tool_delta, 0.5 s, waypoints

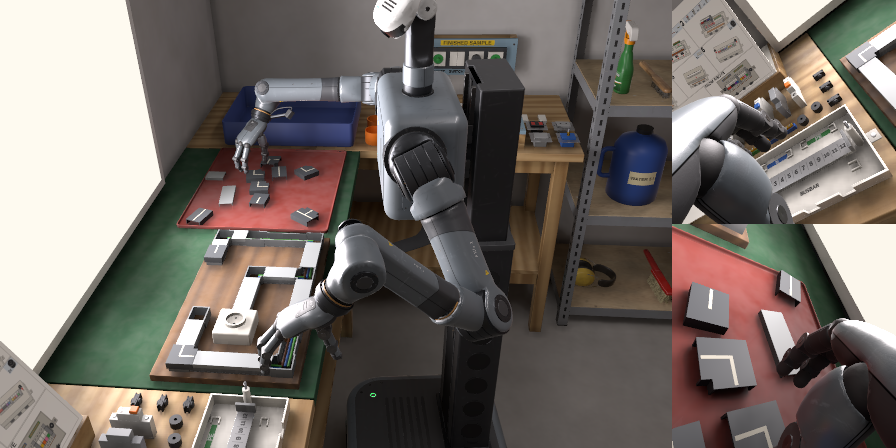R -293 975 1887, -1 100 -2, -67 -2 -74, 72, tips 17 2 123, 28 90 125, 6 91 125, -13 40 67. L -88 815 857, 0 100 0, 100 0 0, 96, tips 17 13 122, 29 -106 123, 6 -107 125, -18 -107 121. Base. Camera 1839, -2 54 84, 100 4 0

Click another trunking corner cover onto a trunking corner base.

R496495511501499500500t500500500i500500500m500500500r500500499 L500500500 B500500500
